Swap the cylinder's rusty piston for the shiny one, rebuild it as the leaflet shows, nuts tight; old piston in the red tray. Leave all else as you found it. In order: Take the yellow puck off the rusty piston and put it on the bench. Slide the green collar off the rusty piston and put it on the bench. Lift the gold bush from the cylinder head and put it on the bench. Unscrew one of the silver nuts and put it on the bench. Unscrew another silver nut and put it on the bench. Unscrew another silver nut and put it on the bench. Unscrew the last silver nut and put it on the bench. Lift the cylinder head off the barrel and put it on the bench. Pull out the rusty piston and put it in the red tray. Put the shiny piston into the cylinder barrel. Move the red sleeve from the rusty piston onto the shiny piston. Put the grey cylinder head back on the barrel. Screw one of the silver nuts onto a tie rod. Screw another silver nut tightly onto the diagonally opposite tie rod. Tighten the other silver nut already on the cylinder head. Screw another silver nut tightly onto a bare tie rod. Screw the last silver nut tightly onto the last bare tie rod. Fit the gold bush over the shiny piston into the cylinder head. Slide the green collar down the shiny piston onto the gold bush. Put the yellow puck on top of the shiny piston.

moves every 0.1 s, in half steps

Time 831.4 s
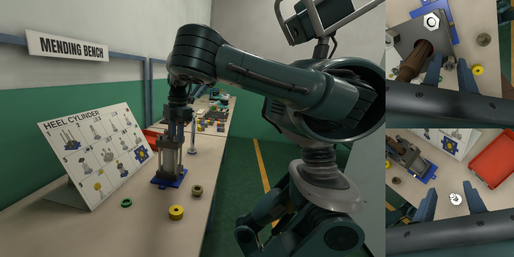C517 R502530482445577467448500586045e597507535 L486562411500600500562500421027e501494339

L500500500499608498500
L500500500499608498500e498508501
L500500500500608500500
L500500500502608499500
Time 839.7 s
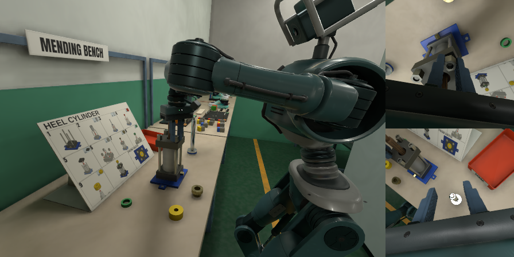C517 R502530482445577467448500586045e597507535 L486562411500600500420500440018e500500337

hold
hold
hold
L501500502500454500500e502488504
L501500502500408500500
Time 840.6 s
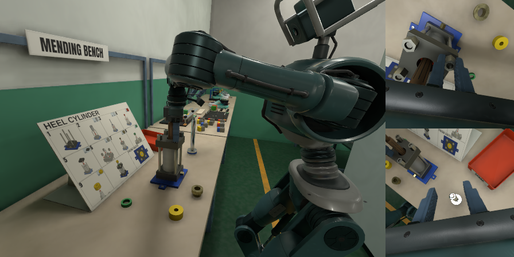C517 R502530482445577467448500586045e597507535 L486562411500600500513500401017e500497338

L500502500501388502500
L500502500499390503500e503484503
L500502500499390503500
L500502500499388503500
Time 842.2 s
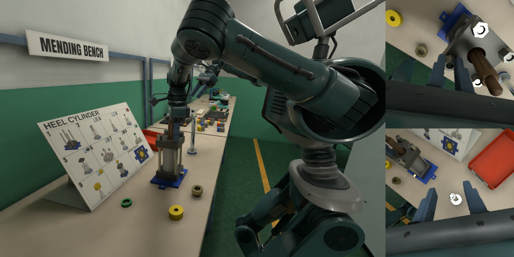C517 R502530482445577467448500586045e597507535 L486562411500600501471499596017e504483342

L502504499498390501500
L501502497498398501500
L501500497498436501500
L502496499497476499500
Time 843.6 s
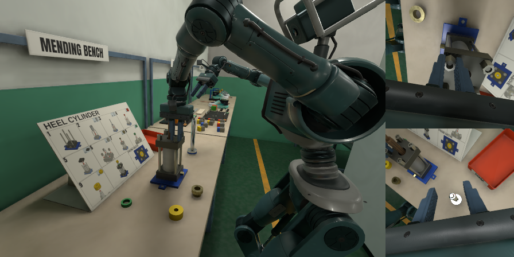C517 R502530482445577467448500586045e597507535 L486562411500600501405500530018e507476346

hold
hold
L499498503500508500500
L501498502500544500500
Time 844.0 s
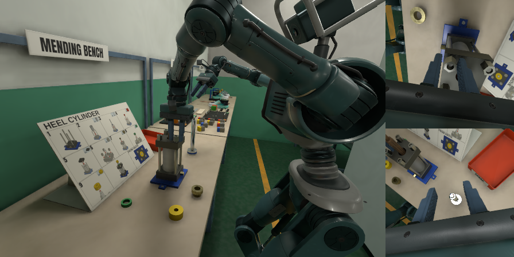C517 R502530482445577467448500586045e597507535 L486562411501600500405501532027e507476346

L500500500500582500500
L499502498500600500500
L500500500500606500500
L500500500499606498500
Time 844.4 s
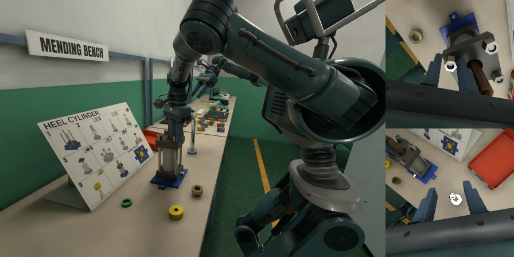C517 R502530482445577467448500586045e597507535 L486562411500600500447500585027e505481343

L500500500499606498500
L498500501502604499500e494516492
L500500500502606499500
L501500502500606500500
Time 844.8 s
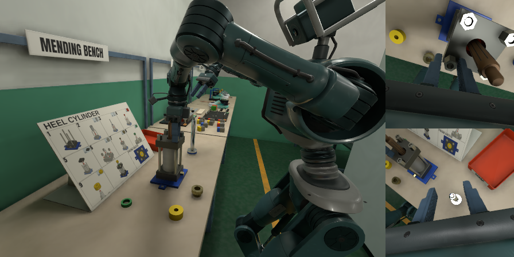C517 R502530482445577467448500586045e597507535 L486562411500600500523500597027e503485341

L500500500499604498500
L500500500499606498500
L500500500500606500500
L500500500500604500500e496512495
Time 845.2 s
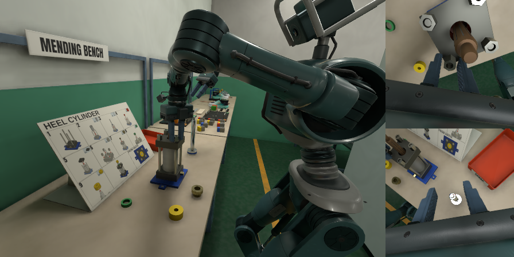C517 R502530482445577467448500586045e597507535 L486562411500600500579500561027e502489340

L500500500499606498500
L501500502499606498500
L500502500502598499500
L500500500502562499500
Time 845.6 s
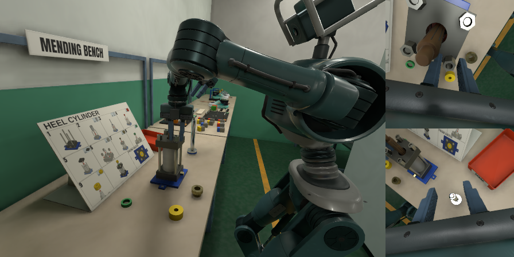C517 R502530482445577467448500586045e597507535 L486562411500600500598500480027e501493339

L500500500500524500500
hold
L500500500500500500473
hold
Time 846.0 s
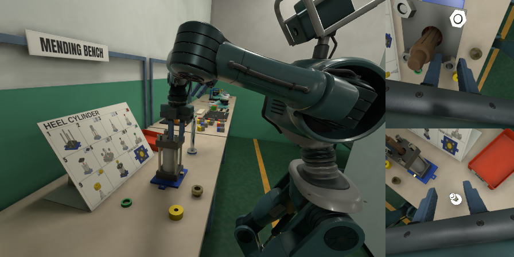C517 R502530482445577467448500586045e597507535 L486562411500600500595500469026e501493339

hold
hold
L502500499500492500500
L502500499500460500500e502488505
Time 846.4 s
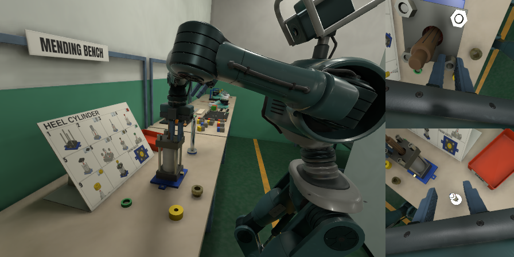C517 R502530482445577467448500586045e597507535 L486562411499600500596501472017e501493338

L502500499500424500500
L502500499500406500500
L502500499500404500500
L500500500500404500500
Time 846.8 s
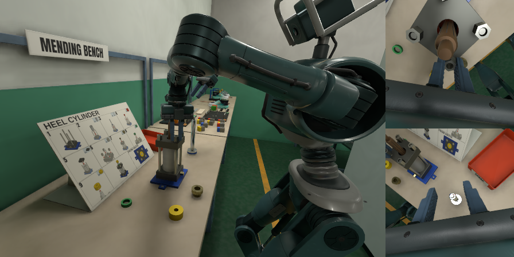C517 R502530482445577467448500586045e597507535 L486562411500600500594500533017e502490339

L500500500498404501500e506480508
L500500500498404501500
L500500500501404502500
L500500500501402502500
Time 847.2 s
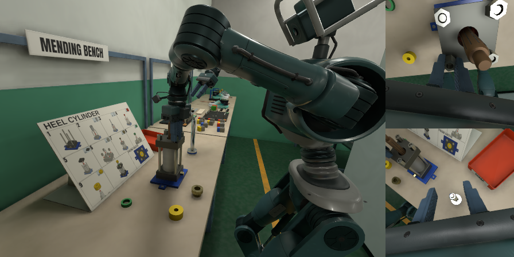C517 R502530482445577467448500586045e597507535 L486562411500600500549500587017e503487341

L500500500500404500500e508480508
L500500500500404500500
L500500500498410501500
L499496498500442500500
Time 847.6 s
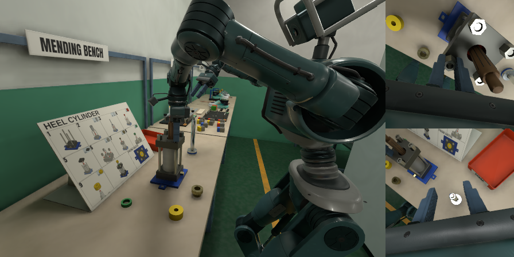C517 R502530482445577467448500586045e597507535 L486562411500600500481500598017e504483343

L499492498
hold
hold
L500500500
hold
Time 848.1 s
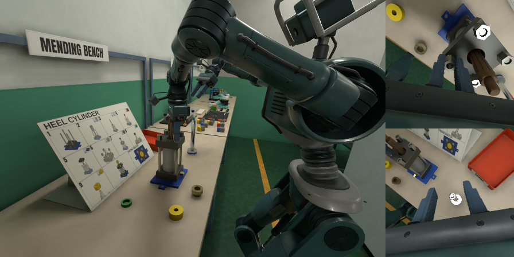C517 R502530482445577467448500586045e597507535 L486561411500600500473500596017e504482342

L500498500
L500488500
L500474500500502500500
L497464497500514500500
